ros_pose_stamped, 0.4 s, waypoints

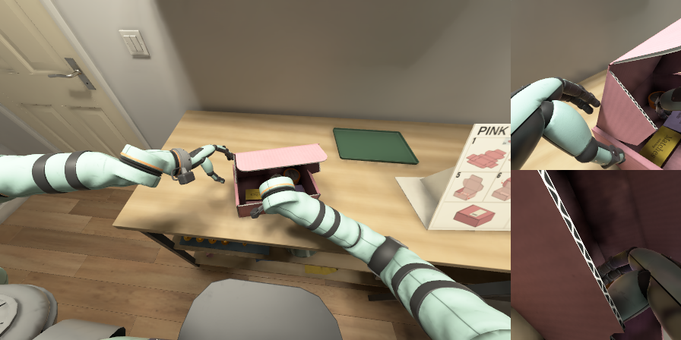R 444 -37 18, 12 -33 -94, 97 26 3, 45, tips 13 9 105, 17 67 106, 3 67 105. L 430 130 144, 10 -53 -84, -96 16 -22, 60, tips 13 -3 104, 18 -75 106, 3 -76 106. Base. Head 6 44. Camera 141 10 509, 62 8 -78, 11 -99 -1
right_pose: {position: {x: 0.4439, y: -0.0374, z: 0.0180}, orientation: {x: 0.602, y: 0.778, z: -0.097, w: 0.151}}
right_gripper: {position: 0.0449}
right_thumb: {thumb_x: 0.0130, thumb_y: 0.0092, thumb_z: 0.1047}
right_index: {index_x: 0.0172, index_y: 0.0666, index_z: 0.1056}
right_middle: {middle_x: 0.0028, middle_y: 0.0668, middle_z: 0.1055}
left_pose: {position: {x: 0.4301, y: 0.1298, z: 0.1439}, orientation: {x: 0.597, y: -0.751, z: 0.250, w: 0.133}}
left_gripper: {position: 0.0600}
left_thumb: {thumb_x: 0.0127, thumb_y: -0.0030, thumb_z: 0.1044}
left_index: {index_x: 0.0178, index_y: -0.0755, index_z: 0.1058}
left_middle: {middle_x: 0.0032, middle_y: -0.0757, middle_z: 0.1056}
base: {forward: 0.0000, left: 0.0000, turn_left: 0.000}
head: {pan: 0.112, tilt: 0.763}

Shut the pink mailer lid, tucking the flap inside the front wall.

right_pose: {position: {x: 0.4437, y: -0.0343, z: 0.0175}, orientation: {x: 0.599, y: 0.780, z: -0.096, w: 0.155}}
right_gripper: {position: 0.0465}
right_thumb: {thumb_x: 0.0128, thumb_y: 0.0078, thumb_z: 0.1048}
right_index: {index_x: 0.0172, index_y: 0.0677, index_z: 0.1056}
right_middle: {middle_x: 0.0029, middle_y: 0.0680, middle_z: 0.1055}
left_pose: {position: {x: 0.4301, y: 0.1292, z: 0.1441}, orientation: {x: 0.597, y: -0.751, z: 0.250, w: 0.132}}
left_gripper: {position: 0.0602}
left_thumb: {thumb_x: 0.0119, thumb_y: -0.0030, thumb_z: 0.1044}
left_index: {index_x: 0.0171, index_y: -0.0749, index_z: 0.1061}
left_middle: {middle_x: 0.0032, middle_y: -0.0767, middle_z: 0.1047}
base: {forward: 0.0001, left: -0.0001, turn_left: 0.000}
